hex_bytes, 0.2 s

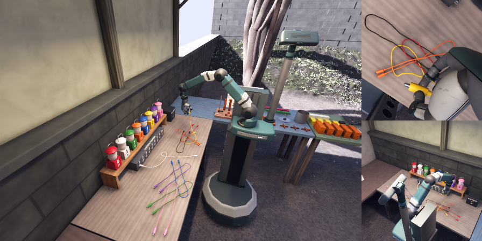R 100 722 1365, 72 61 -33, -58 79 21, 2, tips 18 34 106, 18 57 108, 7 45 63. Base. Camera 1752, 1 51 86, 100 -2 0

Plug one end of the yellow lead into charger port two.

800800800800800800FFF800800800800800800800800800A7B7E56D6
